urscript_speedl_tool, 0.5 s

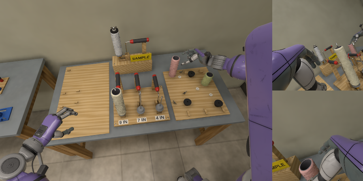R 264 666 670, -80 57 19, 23 0 97, 52, tips 15 1 124, 15 92 125, 6 43 74, -10 40 65. L -299 549 215, 31 81 50, -20 57 -79, 51, tips 15 -14 124, 24 -80 125, 6 -79 125, -10 -40 66. Base. Camera 861, -5 84 55, 100 6 0

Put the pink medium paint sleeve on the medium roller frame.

speedl(in_tool([-0.004, 0.004, 0.016, 0.00, -0.01, 0.01]), a=5) # right
rq_move(119) # right
set_thumb([0.000, 0.000, 0.000]) # right
set_index([0.000, -0.002, 0.000]) # right
set_middle([0.000, 0.000, 0.000]) # right
set_ring([0.000, 0.000, 0.000]) # right
speedl(in_tool([0.000, 0.000, 0.000, 0.00, 0.00, 0.00]), a=5) # left
rq_move(120) # left
set_thumb([0.000, 0.000, 0.000]) # left
set_index([0.000, 0.000, 0.000]) # left
set_middle([0.000, 0.000, 0.000]) # left
set_ring([0.000, 0.000, 0.000]) # left
set_base([0.000, 0.000, 0.000])
